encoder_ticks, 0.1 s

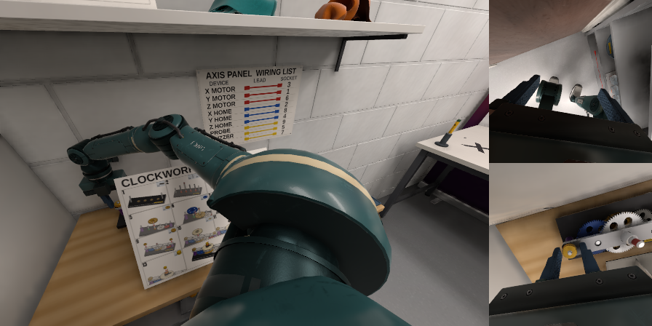R joints 91 32 -113 45 106 -75 63, 611 -348 855, 0 -2 -100, -78 -62 1, 35. L joints 4 27 -48 114 18 -89 60, 292 112 665, 10 -6 -99, 13 -99 7, 110. Torso joints 367. Base. Head -72 34. Camera 56 -84 1313, 25 -78 -57, -95 -31 0
3080,2415,761,2565,3251,1198,2761,35,2090,2358,1503,3348,2254,1032,2733,110,367,0,0,2048,1227,2440

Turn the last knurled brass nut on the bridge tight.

3085,2410,753,2555,3265,1194,2446,35,2091,2358,1504,3354,2255,1025,2734,110,364,0,0,2048,1228,2440
